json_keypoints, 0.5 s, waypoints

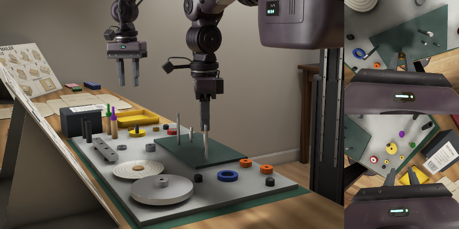R 485 -271 163, 0 1 -100, 71 -70 0, 34. L 396 41 89, 0 0 -100, -42 -91 0, 19. Base. Camera 862 902 342, -39 -89 -23, -91 41 -3
{"right": {"points": [484.8, -272.2, 283.3, 465.9, -252.1, 163.4, 504.5, -290.3, 163.3]}, "left": {"points": [396.3, 41.0, 208.9, 388.2, 23.4, 88.9, 404.5, 58.3, 88.9]}, "base": [0.0, 0.0, 0.000]}

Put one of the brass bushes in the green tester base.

{"right": {"points": [485.0, -272.6, 283.1, 466.0, -252.6, 163.2, 504.6, -290.8, 163.0]}, "left": {"points": [397.4, 42.0, 205.0, 393.2, 32.9, 85.0, 401.7, 51.0, 85.0]}, "base": [-0.2, -0.1, 0.000]}
